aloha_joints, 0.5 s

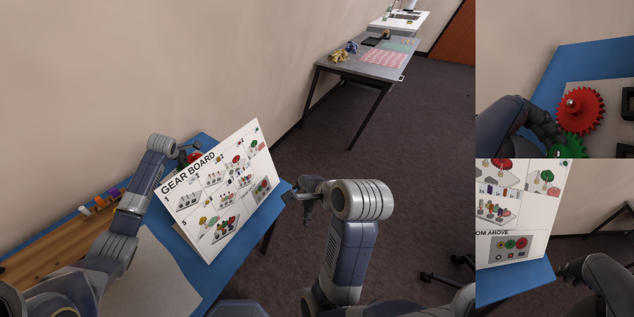R joints -9 17 6 135 -4 -115 0, 387 -182 1010, 0 0 -100, 100 0 0, 96, tips 15 -12 123, 21 106 124, 4 106 125, -13 107 122, -28 104 102. L joints 25 43 -37 72 12 -73 23, 639 235 900, 0 0 -100, -99 -17 1, 17, tips 15 -28 125, 24 -59 126, 6 -61 126, -10 -43 56, -22 -42 51. Torso joints 615. Base. Head 0 46. Camera 114 1 1477, 70 0 -72, 0 -100 0
[0.428, 0.748, -0.652, 1.262, 0.206, -1.270, 0.396, 0.17, 0.015, -0.028, 0.125, 0.024, -0.059, 0.126, 0.006, -0.061, 0.126, -0.010, -0.043, 0.056, -0.022, -0.042, 0.051, -0.162, 0.305, 0.102, 2.359, -0.071, -2.015, 0.003, 1.00, 0.015, -0.012, 0.123, 0.021, 0.106, 0.124, 0.004, 0.106, 0.125, -0.013, 0.107, 0.122, -0.028, 0.104, 0.102, 0.615, 0.000, 0.000, 0.000, 0.002, 0.799]

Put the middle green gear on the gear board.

[0.427, 0.736, -0.653, 1.249, 0.199, -1.248, 0.396, 0.02, 0.016, -0.044, 0.120, 0.023, -0.052, 0.123, 0.006, -0.051, 0.122, -0.010, -0.043, 0.055, -0.021, -0.042, 0.051, -0.162, 0.304, 0.102, 2.359, -0.070, -2.015, 0.003, 1.00, 0.015, -0.012, 0.123, 0.021, 0.106, 0.124, 0.004, 0.106, 0.125, -0.013, 0.107, 0.122, -0.028, 0.104, 0.102, 0.615, 0.000, 0.000, 0.000, 0.003, 0.799]
